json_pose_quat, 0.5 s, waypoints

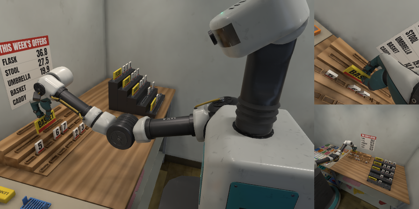R 735 -269 158, 2 -12 -99, 100 -1 3, 4, tips 14 36 124, 24 54 126, 6 55 125, -10 40 58, -21 40 53. Base. Camera 142 340 619, 17 -88 -44, -97 -23 9
{"arm": {"position": [0.735, -0.269, 0.158], "rotation": [0.052, 0.711, 0.700, -0.034], "gripper": 0.004, "thumb": [0.014, 0.036, 0.124], "index": [0.024, 0.054, 0.126], "middle": [0.006, 0.055, 0.125], "ring": [-0.010, 0.040, 0.058], "little": [-0.021, 0.040, 0.053]}, "base": [0.000, 0.000, 0.000]}

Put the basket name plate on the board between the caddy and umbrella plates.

{"arm": {"position": [0.657, -0.378, 0.184], "rotation": [0.016, 0.714, 0.698, -0.049], "gripper": 0.000, "thumb": [0.016, 0.047, 0.121], "index": [0.023, 0.048, 0.124], "middle": [0.006, 0.051, 0.123], "ring": [-0.010, 0.041, 0.056], "little": [-0.021, 0.041, 0.051]}}
